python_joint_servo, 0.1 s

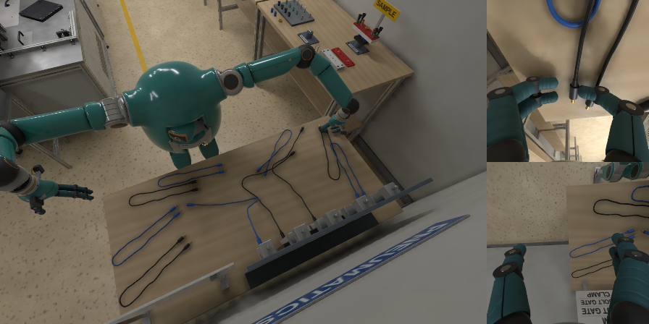R joints -12 99 57 108 110 -113 -64, 315 -464 255, 0 0 -100, 0 100 0, 126, tips 0 -75 146, 12 74 147, -12 74 147. L joints 68 108 -90 73 116 -67 52, 293 702 8, -15 3 -99, -23 -97 0, 26, tips 0 22 130, 12 -21 131, -12 -21 131. Torso joints 448. Base. Camera 750 -22 974, -42 20 -88, 40 92 2
right.servo_j([-0.213, 1.735, 1.001, 1.891, 1.913, -1.978, -1.116])
right.gripper.move(0.126)
right.move_thumb(0.000, -0.075, 0.146)
right.move_index(0.012, 0.074, 0.147)
right.move_middle(-0.012, 0.074, 0.147)
left.servo_j([1.189, 1.877, -1.577, 1.265, 2.021, -1.173, 0.910])
left.gripper.move(0.026)
left.move_thumb(0.000, 0.022, 0.130)
left.move_index(0.012, -0.021, 0.131)
left.move_middle(-0.012, -0.021, 0.131)
torso.move(0.448)
base.move(0.000, 0.000, 0.000)

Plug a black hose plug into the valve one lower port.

left.servo_j([1.185, 1.866, -1.576, 1.236, 2.029, -1.179, 0.891])
